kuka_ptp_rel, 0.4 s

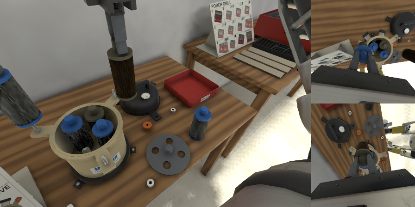R joints 119 32 -93 92 -64 101 -29, 428 -125 369, 0 1 -100, -100 0 0, 23. L joints 122 32 -99 92 110 -90 45, 468 116 361, 17 -4 -99, -25 -97 -1, 23. Torso joints 372. Base. Camera 111 -39 508, 62 -34 -70, -48 -88 0

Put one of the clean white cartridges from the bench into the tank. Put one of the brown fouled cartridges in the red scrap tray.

R: PTP_REL {A1 -1.45, A2 12.60, A3 -2.83, A4 -2.95, A5 -5.86, A6 2.45, A7 -12.05}
R: GRIP(0.2)
L: PTP_REL {A1 2.34, A2 -7.34, A3 2.58, A4 8.26, A5 2.79, A6 2.88, A7 14.71}
L: GRIP(0.0)
